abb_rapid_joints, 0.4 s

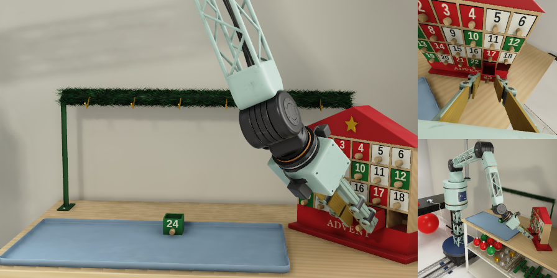R joints 15 71 86 101 40 32, 1050 -50 88, 57 50 -66, 66 -75 0, 43. Torso joints 341. Base. Camera 796 -1362 448, -4 99 -15, 100 4 1
MoveAbsJ [14.8,70.6,85.8,100.9,39.8,31.7], vmax, fine, tool0;
g_MoveTo 42.8;
Set_torso [341.4];
Set_base [0.0,0.0,0.0];

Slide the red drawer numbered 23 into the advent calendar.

MoveAbsJ [13.3,70.1,83.9,96.2,36.1,37.8], vmax, fine, tool0;
g_MoveTo 33.2;
Set_base [0.0,-0.2,0.0];
